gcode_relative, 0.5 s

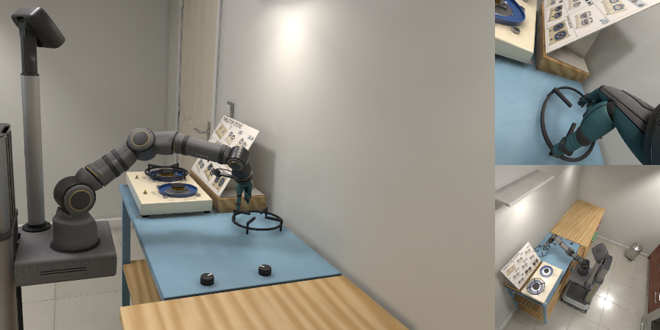R 615 -21 96, 0 0 -100, 70 72 0, 55, tips 13 -7 104, 13 83 106, 5 37 62. Base. Camera 44 -1400 605, 37 90 -24, 93 -37 7

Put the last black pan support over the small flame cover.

G91 G1 X11.5 Y-13.0 Z-14.0 A0.0 B0.0 C0.0 S55.0
